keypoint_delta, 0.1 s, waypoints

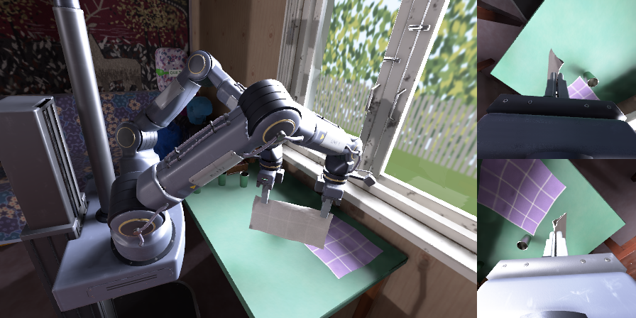R 293 458 581, 0 100 0, -31 0 -95, 2. L 115 458 638, -1 100 1, 31 0 95, 2. Base. Camera 669, 3 45 89, 100 -6 0

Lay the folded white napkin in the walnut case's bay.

R498499504500500494502500503 L498499504500501494503501502 B493533550
